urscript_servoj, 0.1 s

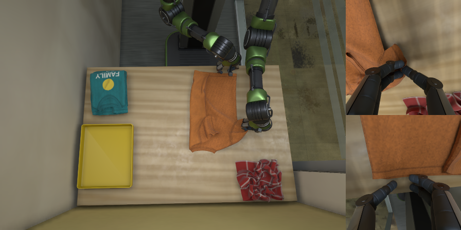R joints -40 1 112 29 -85 136, 372 91 21, 0 -1 -100, -3 -100 1, 25, tips 0 -22 145, 12 20 146, -12 20 147. L joints -9 35 70 -33 -93 -108, 688 172 55, 0 -11 -99, 38 92 -10, 0, tips 0 5 142, 12 -7 144, -12 -7 144. Torso joints 557. Base. Camera 859 -205 1093, -22 1 -97, 1 100 1
servoj([-0.6984, 0.0223, 1.9472, 0.4977, -1.4767, 2.3766]) # right
rq_move(205) # right
set_thumb([0.000, -0.022, 0.145]) # right
set_index([0.012, 0.020, 0.146]) # right
set_middle([-0.012, 0.020, 0.147]) # right
servoj([-0.1546, 0.6109, 1.2138, -0.5744, -1.6225, -1.8769]) # left
rq_move(255) # left
set_thumb([0.000, 0.005, 0.142]) # left
set_index([0.012, -0.007, 0.144]) # left
set_middle([-0.012, -0.007, 0.144]) # left
set_torso([0.557])
set_base([0.000, 0.000, 0.0000])

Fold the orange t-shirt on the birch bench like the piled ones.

servoj([-0.6973, 0.0260, 1.9509, 0.4978, -1.4833, 2.3794]) # right
set_middle([-0.012, 0.021, 0.147]) # right
set_thumb([0.000, -0.010, 0.133]) # left
set_index([0.012, 0.006, 0.138]) # left
set_middle([-0.012, 0.006, 0.138]) # left
set_base([0.000, 0.000, 0.0001])
